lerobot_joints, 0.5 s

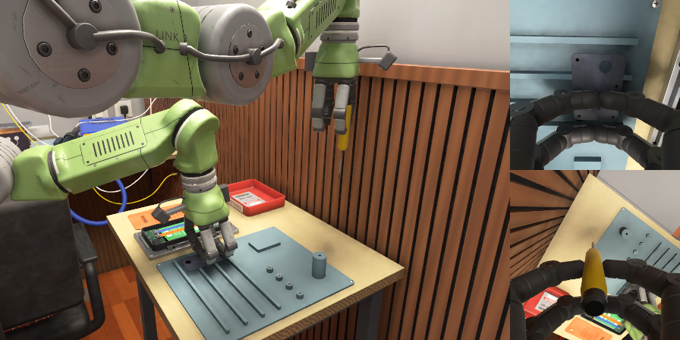R joints -12 36 36 46 105 165 -91, 627 -86 1061, 0 0 -100, -89 -46 0, 11, tips 19 -14 130, 18 13 131, -18 6 130, -18 -6 130. L joints -26 -4 19 90 135 122 65, 447 32 831, 12 -1 -99, 14 99 0, 0, tips 18 10 130, 18 -4 129, -18 -5 130, -18 5 130. Torso joints 770. Base. Camera 116 -478 1218, 61 72 -34, 76 -65 0
{"right_j1.pos": -11.6, "right_j2.pos": 36.0, "right_j3.pos": 35.9, "right_j4.pos": 46.4, "right_j5.pos": 104.8, "right_j6.pos": 164.9, "right_j7.pos": -90.9, "right_grip.pos": 9, "right_thumb_x.pos": 18.7, "right_thumb_y.pos": -14.3, "right_thumb_z.pos": 130.4, "right_index_x.pos": 18.4, "right_index_y.pos": 12.7, "right_index_z.pos": 130.9, "right_middle_x.pos": -18.4, "right_middle_y.pos": 6.0, "right_middle_z.pos": 129.7, "right_ring_x.pos": -18.4, "right_ring_y.pos": -5.6, "right_ring_z.pos": 129.7, "left_j1.pos": -25.8, "left_j2.pos": -3.7, "left_j3.pos": 18.8, "left_j4.pos": 90.3, "left_j5.pos": 135.3, "left_j6.pos": 122.4, "left_j7.pos": 64.8, "left_grip.pos": 0, "left_thumb_x.pos": 18.3, "left_thumb_y.pos": 10.0, "left_thumb_z.pos": 129.5, "left_index_x.pos": 18.4, "left_index_y.pos": -4.1, "left_index_z.pos": 129.0, "left_middle_x.pos": -18.4, "left_middle_y.pos": -5.3, "left_middle_z.pos": 130.2, "left_ring_x.pos": -18.4, "left_ring_y.pos": 5.3, "left_ring_z.pos": 129.8, "t1.pos": 769.5, "forward.pos": 0.0, "left.pos": 0.0, "turn_left.pos": 0.0}

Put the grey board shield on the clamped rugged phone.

{"right_j1.pos": -11.6, "right_j2.pos": 36.0, "right_j3.pos": 35.9, "right_j4.pos": 46.4, "right_j5.pos": 104.7, "right_j6.pos": 164.9, "right_j7.pos": -90.9, "right_grip.pos": 0, "right_thumb_x.pos": 18.2, "right_thumb_y.pos": -5.8, "right_thumb_z.pos": 126.3, "right_index_x.pos": 25.4, "right_index_y.pos": -1.3, "right_index_z.pos": 122.9, "right_middle_x.pos": -18.4, "right_middle_y.pos": -5.4, "right_middle_z.pos": 122.2, "right_ring_x.pos": -18.4, "right_ring_y.pos": 5.8, "right_ring_z.pos": 122.2, "left_j1.pos": -23.4, "left_j2.pos": -4.4, "left_j3.pos": 22.4, "left_j4.pos": 90.7, "left_j5.pos": 134.5, "left_j6.pos": 126.7, "left_j7.pos": 49.9, "left_grip.pos": 0, "left_thumb_x.pos": 18.3, "left_thumb_y.pos": 4.6, "left_thumb_z.pos": 126.7, "left_index_x.pos": 18.4, "left_index_y.pos": 3.5, "left_index_z.pos": 125.4, "left_middle_x.pos": -18.4, "left_middle_y.pos": 3.6, "left_middle_z.pos": 125.4, "left_ring_x.pos": -18.4, "left_ring_y.pos": -3.8, "left_ring_z.pos": 126.0, "t1.pos": 769.5, "forward.pos": -0.1, "left.pos": -0.1, "turn_left.pos": 0.0}
